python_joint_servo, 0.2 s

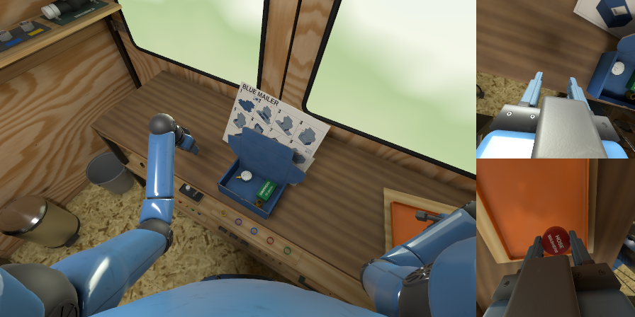R joints 63 17 87 -6 -98 43, 281 -654 95, -4 -13 -99, -96 29 0, 52. L joints 1 21 93 9 -95 -24, 618 195 163, 31 -15 -94, -42 -91 0, 50. Torso joints 706. Base. Head 0 56. Camera 102 0 860, 56 0 -83, 0 -100 0
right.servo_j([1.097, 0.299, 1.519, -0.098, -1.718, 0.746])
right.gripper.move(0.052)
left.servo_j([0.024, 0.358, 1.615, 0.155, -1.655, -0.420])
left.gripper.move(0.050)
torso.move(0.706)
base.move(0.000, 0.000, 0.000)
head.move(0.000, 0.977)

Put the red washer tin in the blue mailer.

right.servo_j([0.975, 0.207, 1.662, -0.091, -1.771, 0.698])
right.gripper.move(0.040)
left.servo_j([0.025, 0.358, 1.616, 0.156, -1.655, -0.420])
